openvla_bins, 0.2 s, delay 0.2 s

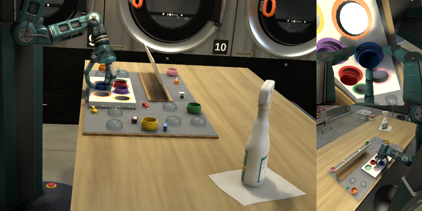R -220 -82 1831, -8 95 31, -70 -27 66, 65, tips 0 -40 152, 36 21 152, -36 21 152. Base. Camera 560, 8 -95 -31

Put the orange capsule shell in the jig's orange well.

129 110 127 128 123 127 116 128 128 128 126 127 128 130 128 128 128 128 128
